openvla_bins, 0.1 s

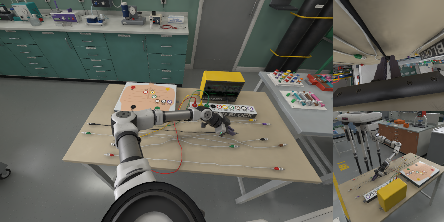R 354 113 730, 80 46 38, 10 -73 68, 11. Base. Camera 1467, 0 -68 -74

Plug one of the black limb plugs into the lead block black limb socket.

128 116 117 131 124 148 0 128 128 128
